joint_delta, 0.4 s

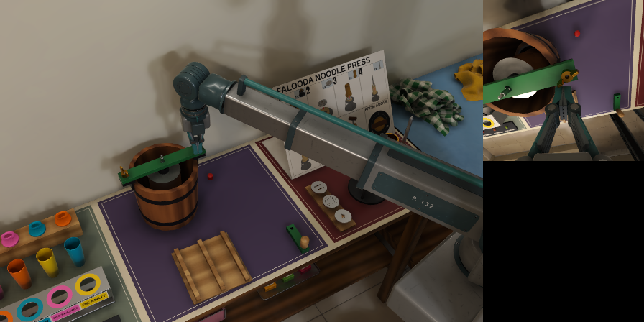R joints -22 96 162 149 0 -96 47, 759 291 234, 0 0 -100, -42 -91 0, 0. Torso joints 669. Base. Camera -63 837 1234, 52 -44 -73, -64 -77 1

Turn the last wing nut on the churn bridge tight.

R520497518518501506383500 B500500500
